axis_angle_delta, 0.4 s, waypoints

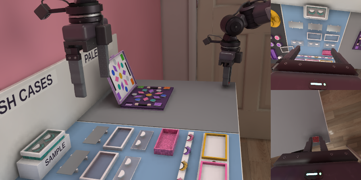R 201 -370 22, 5 -1 -100, -22 -98 0, 23. L 469 201 208, 0 0 -100, 0 -100 0, 110. Base. Camera 212 715 391, 29 -89 -35, -96 -29 -7

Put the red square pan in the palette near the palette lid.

right position: 10.6 7.9 1.8; rotation: 0.00 -0.08 1.00 4.7; gripper: 1.8
left position: 0.0 0.0 0.0
base: 0.0 0.0 0.0
